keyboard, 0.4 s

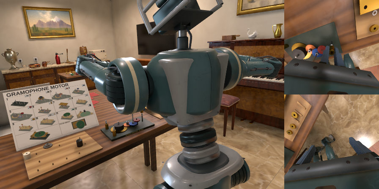R 358 298 1025, 0 100 -1, 100 0 -5, 110. L -27 376 991, 0 100 0, 100 0 4, 16. Base. Camera 1272, -2 28 96, 100 6 0

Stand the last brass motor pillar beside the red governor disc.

L> f13 x4
